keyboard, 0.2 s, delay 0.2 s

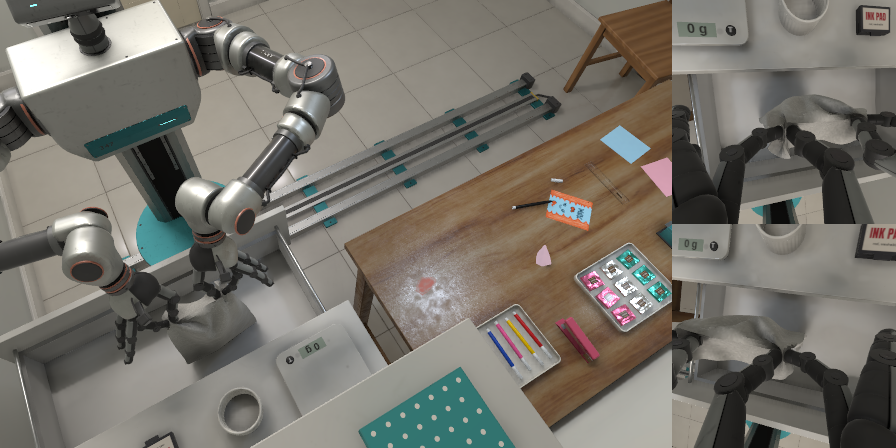R -342 944 301, 32 93 -18, -73 12 -68, 0, tips 0 -11 145, 23 100 132, 0 7 145, -23 99 132. L -235 932 360, -1 93 -37, -92 -15 -35, 1, tips 0 11 145, 23 -100 131, 0 -8 145, -23 -100 131. Base. Camera 1857, 1 87 49, 100 -1 0

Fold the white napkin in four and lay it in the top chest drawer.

R> a4 r33 w18 i2 q1 j1 L> a4 r33 w18 i2 j1 x1
